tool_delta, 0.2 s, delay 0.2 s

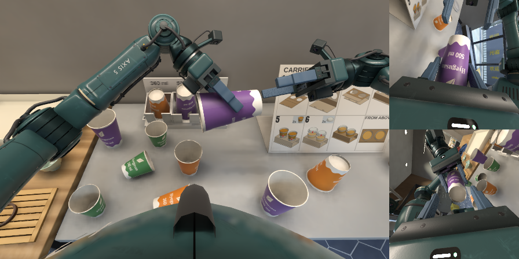R 178 246 340, -98 15 -14, 3 79 61, 75. L 84 273 314, 71 56 -43, 6 -65 -76, 62. Base. Head 0 49. Camera 554, 0 75 66, 100 0 0

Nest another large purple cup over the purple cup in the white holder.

R500500503503500499500 L500500500500500500499 B500500500 E500500
